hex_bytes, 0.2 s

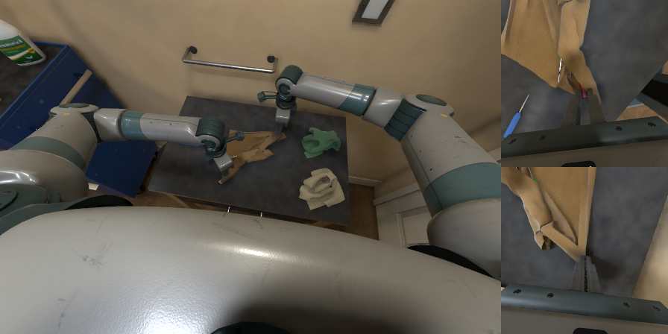R 122 666 477, 1 100 1, 18 -1 98, 2. L -106 684 295, 1 100 -1, 53 -2 -85, 15. Base. Camera 1472, 0 91 41, 100 0 0

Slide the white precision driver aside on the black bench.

800800800800800800FA27FD8007F880F803803EB3800800800
